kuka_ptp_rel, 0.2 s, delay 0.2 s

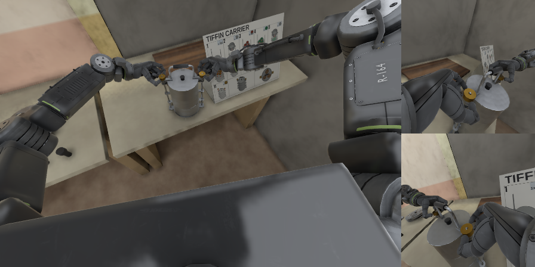R joints 104 34 -145 81 46 33 118, 587 -94 195, -25 81 -54, 95 30 1, 18, tips 13 18 90, 14 61 92, 6 36 61, -8 34 52, -18 33 46. L joints 63 35 -70 69 125 -46 0, 597 54 193, -37 -75 -55, -90 44 1, 19, tips 14 -17 91, 14 -61 91, 5 -36 61, -8 -33 53, -18 -33 49. Torso joints 766. Base. Camera 117 -10 616, 45 -8 -89, -17 -98 0

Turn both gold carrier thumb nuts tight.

R: PTP_REL {A1 -3.78, A2 -2.48, A3 2.81, A4 -8.99, A5 -6.97, A6 8.79, A7 3.40}
R: GRIP(17.9)
R: SET_ring({ring_x 0.0, ring_y 0.0, ring_z 0.9})
R: SET_little({little_x 0.2, little_y -0.1, little_z 0.9})
L: PTP_REL {A1 6.85, A2 2.78, A3 -12.15, A4 6.62, A5 -13.82, A6 12.61, A7 22.23}
L: GRIP(18.1)
SET_torso({t1 1.2})
